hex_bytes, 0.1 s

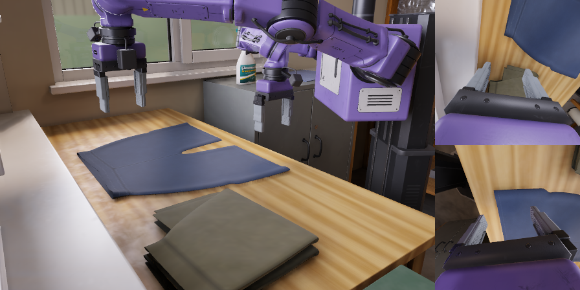R 150 263 932, 0 100 0, -80 0 -60, 94. L -203 153 728, -5 100 7, 79 0 61, 70. Base. Camera 1188, -1 33 95, 100 2 0

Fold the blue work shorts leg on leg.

80080080080080080000080080080080080080041D8088007A0
